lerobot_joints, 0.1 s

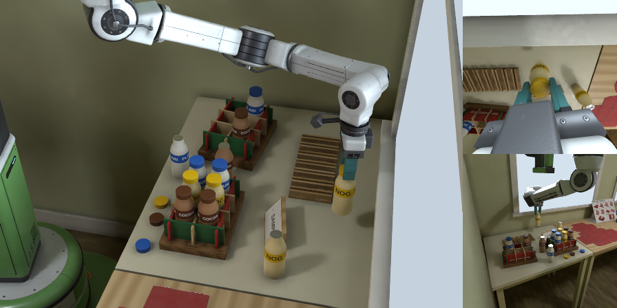R joints -20 66 71 65 -60 -96 -37, 900 -152 1015, 0 0 -100, -4 -100 0, 39. Torso joints 563. Base. Camera 627 -1355 2029, -1 78 -63, 100 1 0
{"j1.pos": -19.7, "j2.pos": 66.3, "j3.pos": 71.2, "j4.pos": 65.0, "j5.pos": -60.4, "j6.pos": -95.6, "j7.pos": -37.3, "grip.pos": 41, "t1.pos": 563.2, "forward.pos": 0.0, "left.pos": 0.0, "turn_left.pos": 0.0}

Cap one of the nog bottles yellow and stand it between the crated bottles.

{"j1.pos": -26.9, "j2.pos": 66.1, "j3.pos": 71.9, "j4.pos": 70.0, "j5.pos": -61.1, "j6.pos": -97.4, "j7.pos": -39.3, "grip.pos": 31, "t1.pos": 564.1, "forward.pos": -0.1, "left.pos": 0.0, "turn_left.pos": 0.0}
